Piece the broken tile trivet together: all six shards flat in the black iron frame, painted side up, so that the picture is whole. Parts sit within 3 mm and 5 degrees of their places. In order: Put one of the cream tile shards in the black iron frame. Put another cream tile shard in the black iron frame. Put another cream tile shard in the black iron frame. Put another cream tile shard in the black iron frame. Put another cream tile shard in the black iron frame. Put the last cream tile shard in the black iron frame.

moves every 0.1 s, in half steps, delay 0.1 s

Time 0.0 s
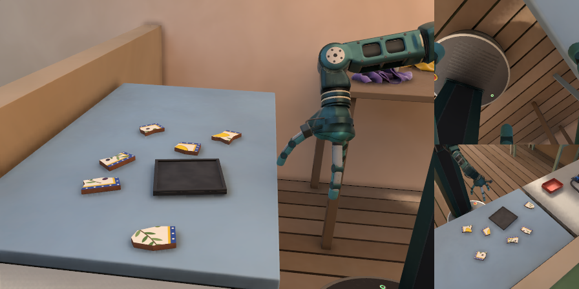C523 R560604461488599508482490598148t500416653i573542653m427542653e625522469

hold
R492496508504488504500t500506500i495497500m505497500
R477492519512470512500t500512500i490494500m510494500
R465488531519450517500t500511500i490494500m510494500
R457482539525434519500t500508500i491495500m509495500
R455480545529424517500t500506500i491495500m509495500
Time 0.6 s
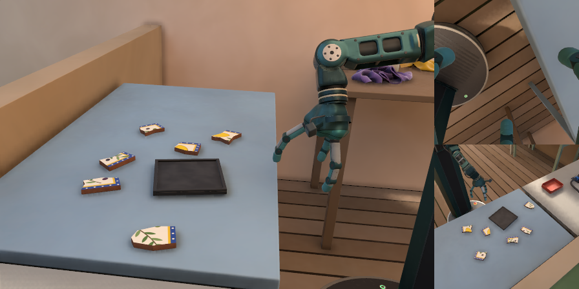C523 R553601468473595514452474584125t500429653i561535653m439535653e622522470

R456480547532420513500t500505500i491495500m509495500
R456478549532416507500t500506500i491495500m509495500
R458474551532414499500t500507500i491495500m509495500
R460468551532416493500t500508500i490494500m510494500
R460460551532418489500t500508500i490494500m510494500
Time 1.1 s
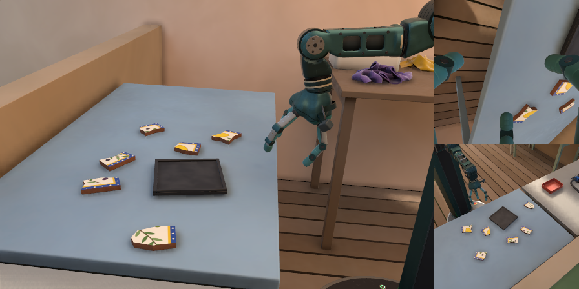C523 R541594481458590512411456516096t500440653i547527653m453527653e614522470

R462458547528428487500t500508500i490494500m510494500
R469460541525438485500t500508500i491495500m509495500
R477464535521450483500t500508500i495497500m505497500
R483470527517462485500t500510500i497498500m503498500
R491480518510476490500t500501499i497498499m503498499
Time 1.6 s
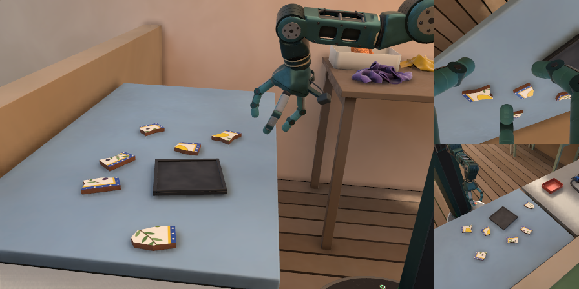C523 R534584492465593509413472459070t500453653i536521653m464521653e604521472

R498492508t500509498i487492496m513492496
Rt500503500i500500499m500500499
Rt500504501i503502501m497502501
Rt500501501
B504500496
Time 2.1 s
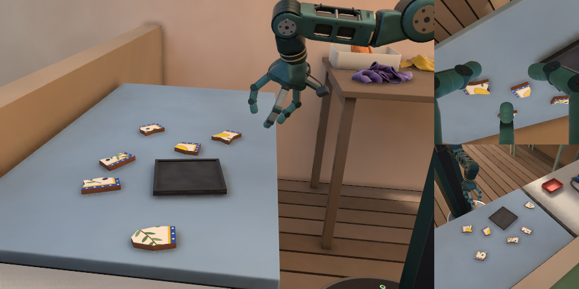C523 R534583493467594509415474455063t500459653i534519652m466519652e603521472

R500500498500500498500 B514500487
B528499475
R492502500 B540499464
B551498455
B558497448
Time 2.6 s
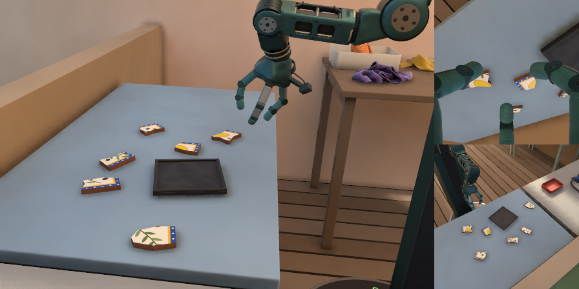C523 R520583500468594512410474464063t500459653i534520653m466520653e586521472

R496502502 B561497445
B561497447
B557497449
B550498455
B541498465
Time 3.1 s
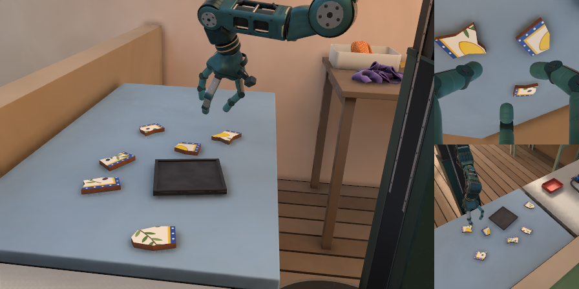C523 R496584519472594518405475482063t500459653i534520653m466520653e556521478

B529499475
B515499487
R506498498501500502500
hold
hold
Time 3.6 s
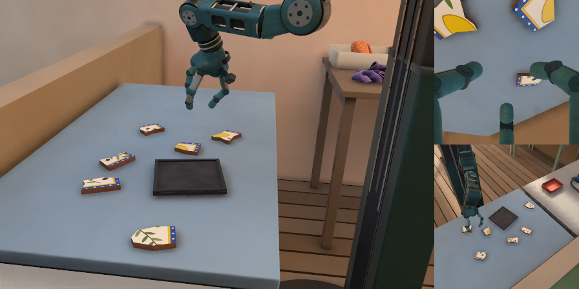C523 R490584524472594520404474487063t500459653i534520653m466520653e548521480

hold
hold
hold
hold
hold
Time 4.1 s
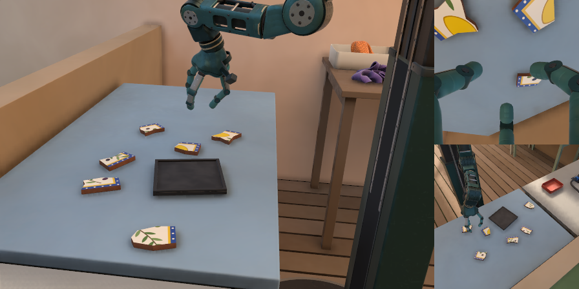C523 R490584524472594520404474487063t500459653i534520653m466520653e548521480

B500500500
E509493
E530478
E551463
E557458
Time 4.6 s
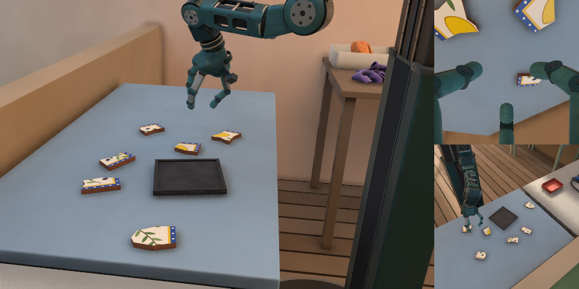C523 R490584524472594520404474487063t500459653i534520653m466520653e548521480

E543469
hold
hold
hold
hold
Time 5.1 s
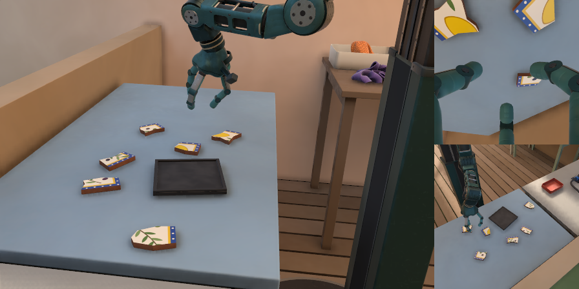C523 R490583524472594520404474487063t500459653i534520653m466520653e548521480

hold
hold
R515510507498506498500
R531522516496510496500
R540534525491514489500
R542540531487518483500
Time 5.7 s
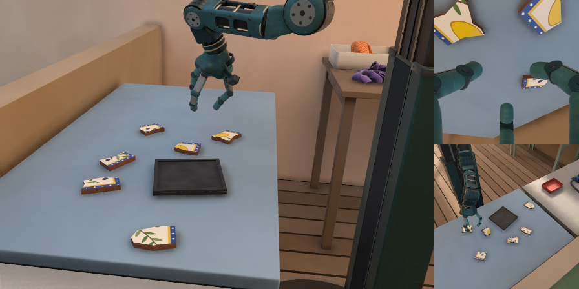C523 R495587526475595519403476492063t500459653i534520653m466520653e548520482

R548542527485518481500
R553542516485516483500
R552532500487512487500
R549520491489510489500
R537516489487506487500
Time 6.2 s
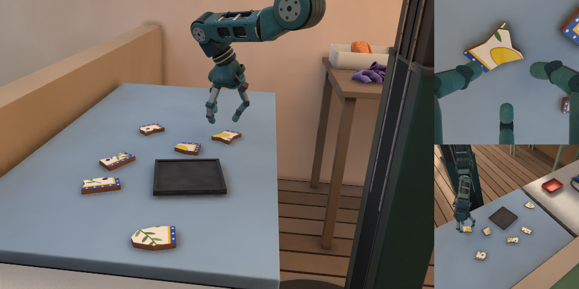C523 R508597530491599508401491509063t500459653i534520653m466520653e546519487

R522514497485504485500
R508508501491502489500
R502504502
R500500500500500498500
hold
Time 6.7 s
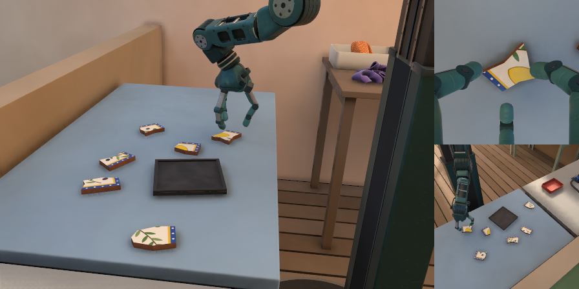C523 R513600529500600500401500512063t500459653i534520653m466520653e542518490

hold
R492512499t500501500i499499500m501499500
R484524497t500502500i499500500
R486528497
R490528499498500502500
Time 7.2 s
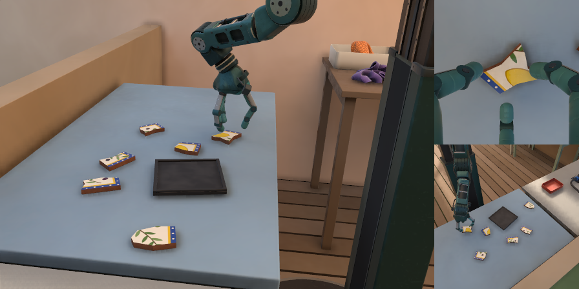C523 R511603528500600500401500512061t500461653i534519653m466519653e539517492

R496526498
R500522500
R502518500
R500514500
hold
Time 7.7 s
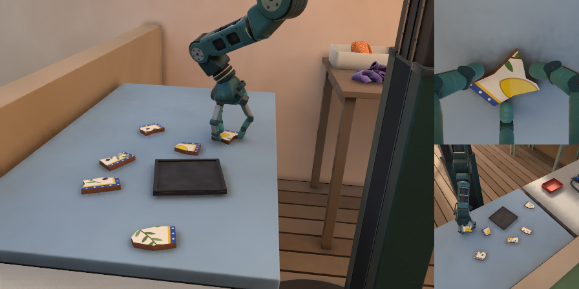C523 R511609528499600499401500512061t500461653i534519653m467519653e535515495

hold
R500500500
hold
hold
Rt500504500i497499500m503499500
Rt500506500i496497500m504497500
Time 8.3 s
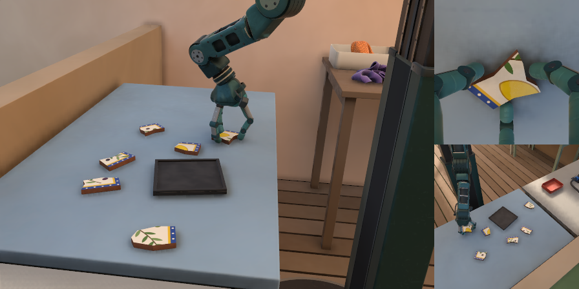C523 R510610528499600499401499512061t500461653i534519653m467519653e535515496

Rt500506500i496497500m504497500
Rt500506500i496497500m504497500
Rt500506500i496497500m505497500
Rt500501500i496497500m500500499
Rt500503499i497498499m504498499
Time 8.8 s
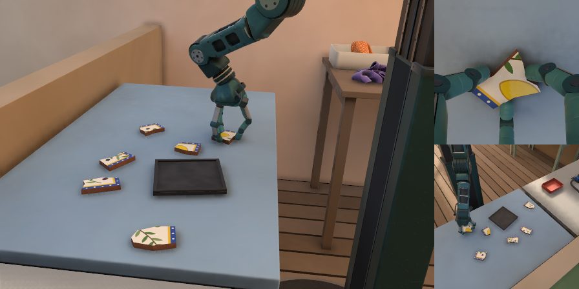C523 R510610528499600499401499512049t500469653i528516653m471517653e535515495

Rt500507497i493496497m508495497
Rt500511496i490494496m513492496
Ri490494496
R500496500502500500500m512493496
R498482494502502502500
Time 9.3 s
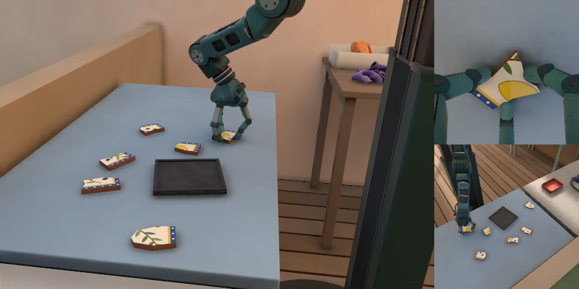C523 R510609528499600500401499512045t500470652i526515652m472516652e535515495

R493468486504506506500
R484458473513514515500
R475452462520522527500
R455454455516530531500
R431460453508536532500
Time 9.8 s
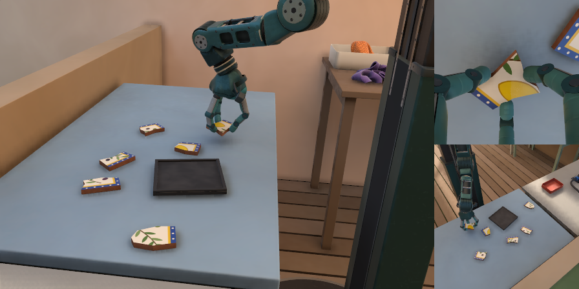C523 R504598521484598513405481526045t500470652i526515652m472516652e549520482

R418474443496538526500
R419490429485538519500
R432498416479536513500
R451500403477536510500
R477500395476536506500
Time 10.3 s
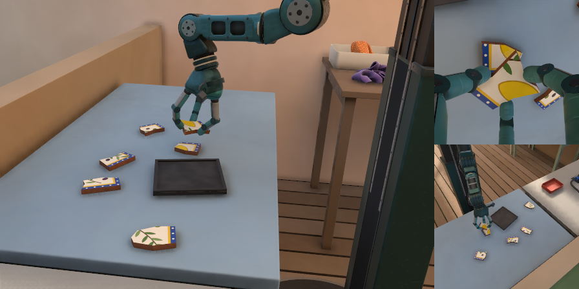C523 R485595501473596511424472559045t500470652i526515652m472516652e546520480

R501500392476536502500
R525504398479534491500
R544508411483530479500
R545512425486528473500i491495497m511492496
R538514433490528471500m511492496
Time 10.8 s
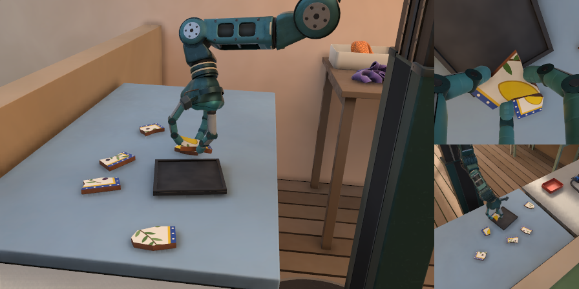C523 R493597473489599502446493584045t500470652i526515652m472516652e552521475

R522514442494526476500m511492496
R507512451497524484500m511492496
R502508468497516490500m511492496
Rm511492496
Rm511492496
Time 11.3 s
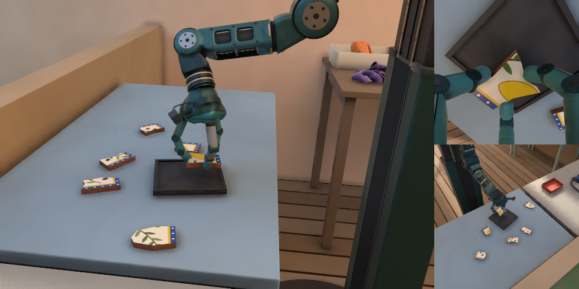C523 R495599464501600501459500591045t500470652i526515652m472516652e550521474

Ri491496497m511492496
Ri491496497m511491496
R500508500500500502500i491496497m511491496
R500518500i491496497m511491496
R500524500500500502500i491496497m511491496
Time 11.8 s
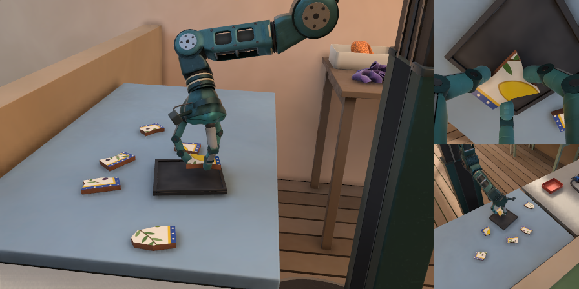C523 R495601464500600501459500591045t500470652i526515652m472516652e549521474

R498522500i491496497m511491496
R498520500500500502500i491496497m511491496
R500520500i491496497m511491495
R502514500i491496497m511491495
Ri491496497m511491495
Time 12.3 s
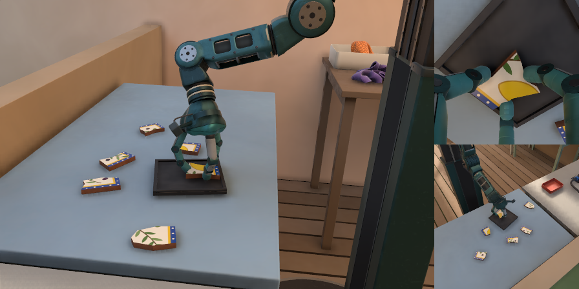C523 R495606464499600501459499591045t500470652i526515652m472516652e548521475

R500500500i491496497m511491496
Ri491496497m511491496
Rt500509497i492496497m510492496
Rt500504499i496498499m505496499
Rt500499500i501500500m499500500
Rt500499500
R500500500t500499500i502501500m499501500
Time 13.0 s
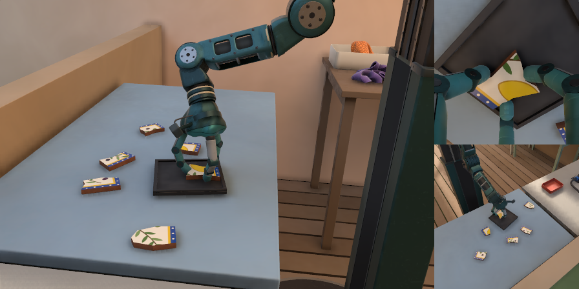C523 R495606464499600501459499591049t500468653i527516652m471517653e548521475

Rt500498500i502501500m499501500
Rt500497500i503502500m497501500
Ri502501500
Rt500498500m499501500
Ri501501500
hold
R500494500
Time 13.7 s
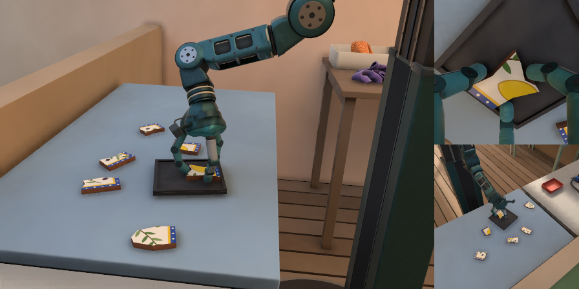C523 R495606464499600501459499591056t500464653i531518652m468518653e548521475

R500484500
R500466500
R500450500
R500460500
R502484500
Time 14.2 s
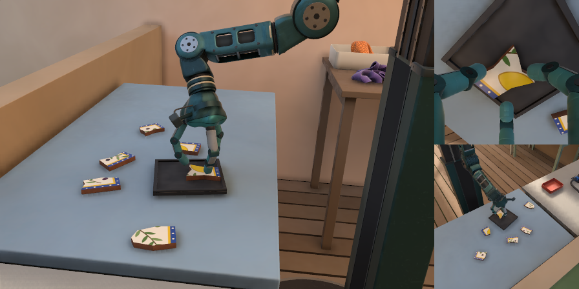C523 R494598464498600501459499591056t500464653i531518652m468518653e551521474

hold
hold
R489496479498510504500t500499500i501500501
R475492454497520512500t500493500i506503501m495503500
R464490434492526523500t500491500i507504500m493504500
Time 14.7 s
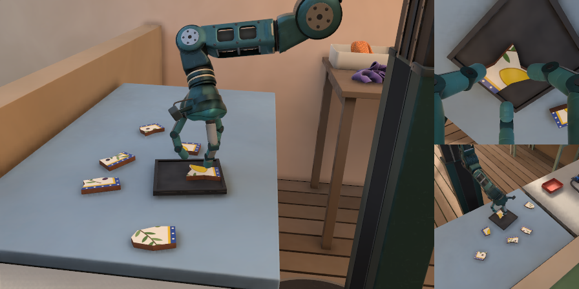C523 R493597461496600500463499593057t500463653i532518653m468519653e553521474

R459490423484530529500
R470494408476540526500
R485496397471548520500
R491498392474552508500
R487500393478552493500
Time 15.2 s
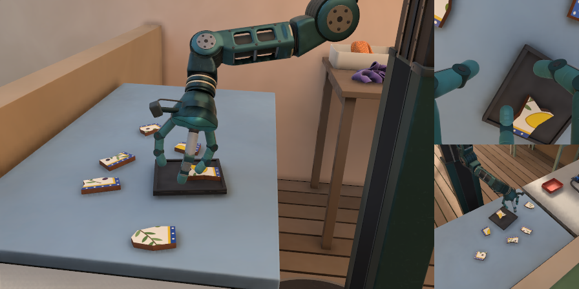C523 R485595437475596489498511599073t500455653i538522652m461522653e560522473

R479504397489550479500
R473510402500546470500
R472514412508538469500
R477520425512532473500
R484520443511526481500
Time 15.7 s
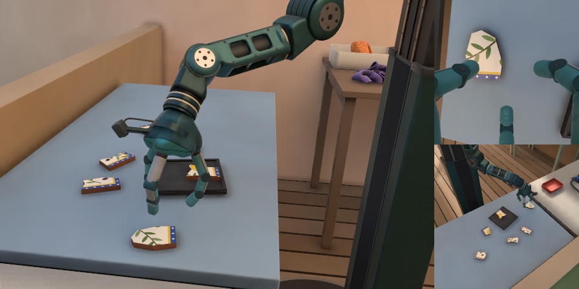C523 R479598412493600496541507591073t500455653i538522652m461522653e541518460

R489516459507520487500
R495510480
R500502494
hold
hold
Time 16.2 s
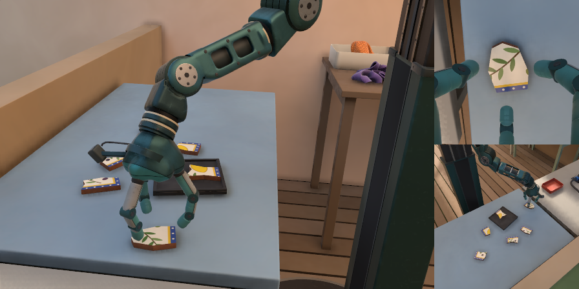C523 R477601405500600501552499586073t500455653i538522652m461522653e535515454

R502514502t500501500m501500500
R506530504t500505499i495497499m505497499
R504534502498500500500t500502500i499499500m501499500
R502528500
R500522500
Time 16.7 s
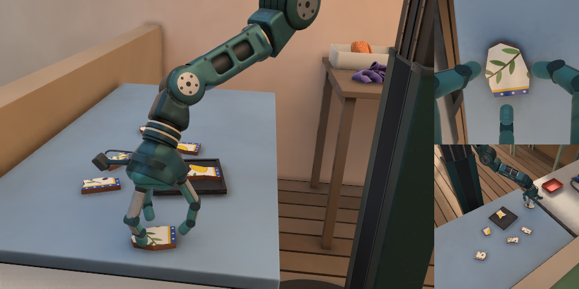C523 R478607405500600500552500586067t500458652i536521652m464521652e532514452

R500516500
R500508500
R500502500
hold
hold
Rt500506500i496498500m504497500
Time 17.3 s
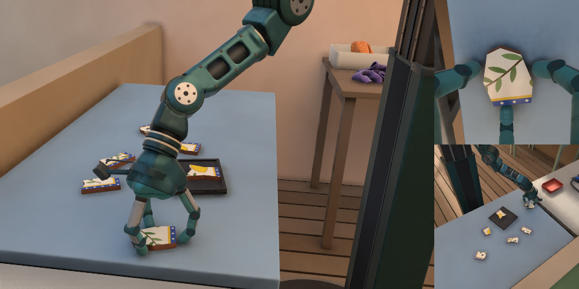C523 R478610405500600500552500586069t500458653i537521652m463521653e530512451

hold
Rt500506500i496498500m504497500
Rt500506500i496498500m505497500
Rt500503500i496498500
Rt500502499i499499499m502499499
Rt500505498i494497498m506497498
Rt500509497i490494497m510494497
Rt500510497i488493497m512493497
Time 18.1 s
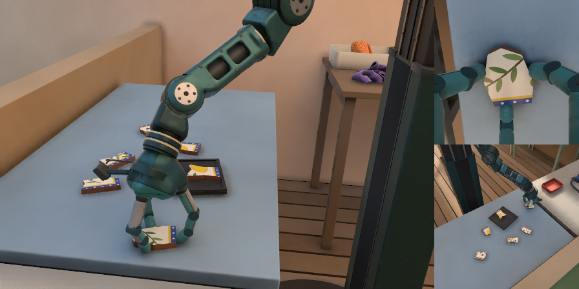C523 R478610405500600500552500586056t500465652i532519652m468518652e530513451

hold
R500492502500496502500
R499478508500490502500
R499466520498476504500
R500456532495454508500
R501456544493438517500
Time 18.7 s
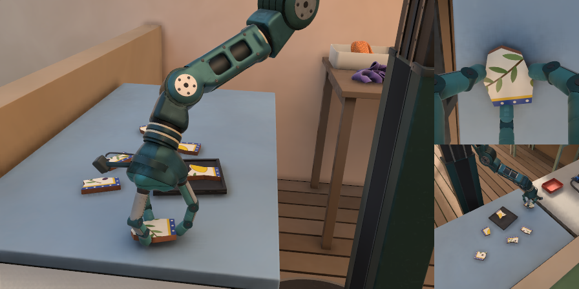C523 R478603409497600498534503594056t500465652i532518652m468518652e536516458

R501460550494428524500
R502468554496420530500
R500476554500420532500
R500486554508420530500
R498494556516418523500
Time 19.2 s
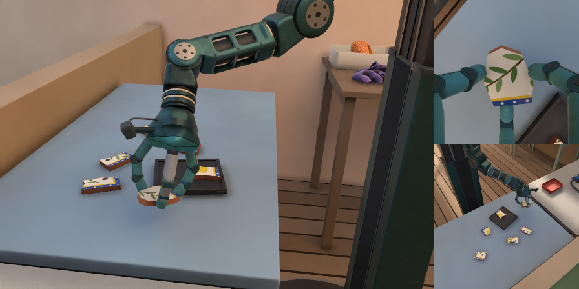C523 R478595422477596487469505595056t500465652i532518652m468518652e544520467

R496500556523418516500
R496500556529418514500
R496500558531418512500
R496500558531418512500
R496502556531418510500
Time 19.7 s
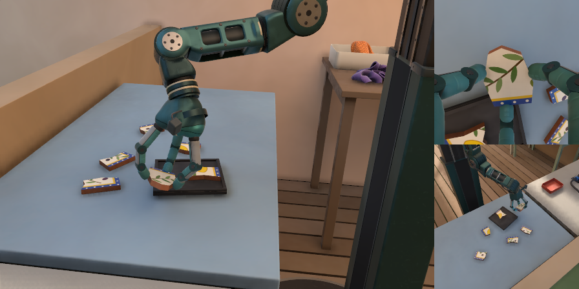C523 R477595437472595488413480545056t500465652i532518652m468518652e539519468

R494500557532418506500
R494502557532420502500
R494508557532420496500
R494510555529420488500
R495512550527424478500
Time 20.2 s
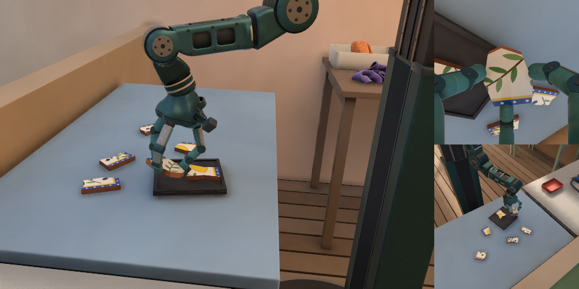C523 R477596452478597493409477467056t500465652i532518652m468518652e533517466

R495514544522432474500
R495512538515440479500
R496510534509450485500
R498510530505458492500
R499506520504472496500
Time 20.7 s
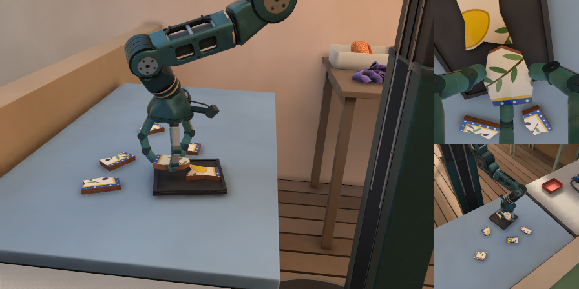C523 R476599463499600499439499420056t500465652i532518652m468518652e524513464

R501502508502488500500
hold
hold
hold
R500500500
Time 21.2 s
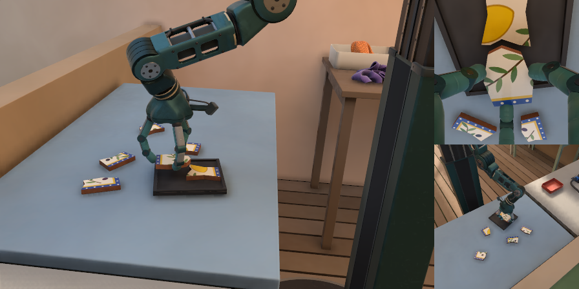C523 R477600465500600500447500415056t500465652i532518652m468518652e525513464

R500502500
R500508502500500502500
R500514502498498506500
R502516502496498506500
R502514500498498506500
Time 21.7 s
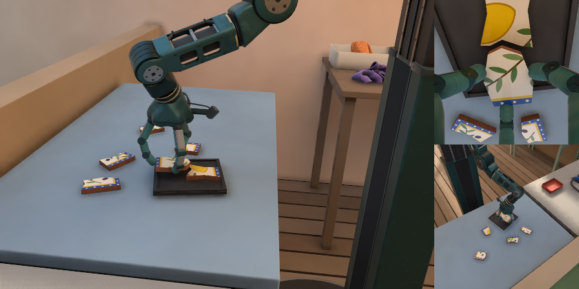C523 R476603465496600499448497415056t500465652i532518652m468518652e526514464

R502514500
R504514500500500502500
R504510502
R508506501
hold
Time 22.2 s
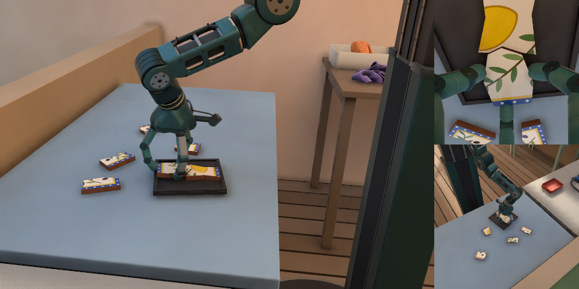C523 R478606465494600499448496415056t500465652i532518652m468518652e527514465

R502502500
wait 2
Rt500507499i492494498m508495498
Rt500502499i497498499m503498499
Rt500499500i501500500m499500500
Rt500499500i501501500m499501500
Rt500498500i501501500m498501500
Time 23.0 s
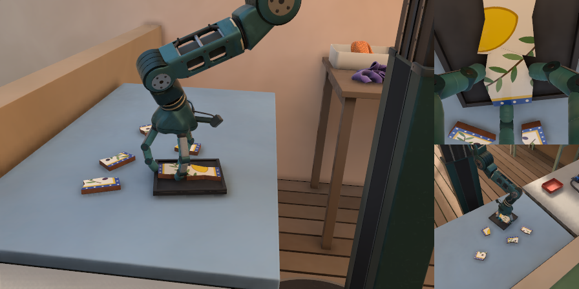C523 R478606465494600499448496415058t500464652i533519652m467519652e527514465

Rt500498500i502501500m498501500
Rt500497500i503501500m497502500
Ri501501500
Rm497502500
Rt500499500m499501500
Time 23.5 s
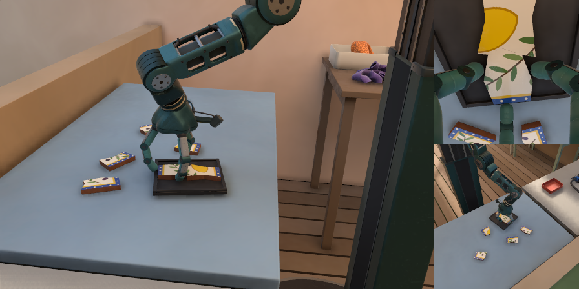C523 R478606465494600499448496415065t500460653i535520652m464521652e527514465

R500498500t500499500
R500490500m501499500
R500480500
R500462500
R502452500
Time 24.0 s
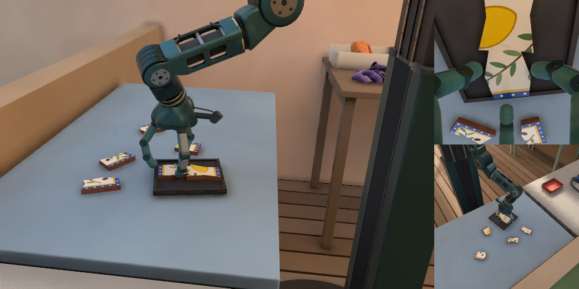C523 R478601465494600499448496415065t500459653i535520652m464521652e530515465

R502466500
hold
R498498500
hold
hold
